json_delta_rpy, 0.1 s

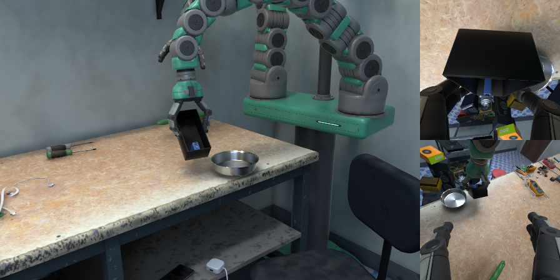R 527 -225 316, 61 39 -69, 70 -67 24, 126, tips 0 -75 146, 12 74 147, -12 74 147. L 684 -15 142, 7 15 -99, -92 38 -1, 69, tips 0 45 145, 12 -41 147, -12 -41 147. Camera 1460 868 491, -66 -68 -31, -71 70 -3

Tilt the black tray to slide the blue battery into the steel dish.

{"left": {"position": {"x": -17.3, "y": 4.2, "z": -0.5}, "rotation": {"roll": -3.6, "pitch": 1.4, "yaw": 3.5}, "grip": 0.43}}
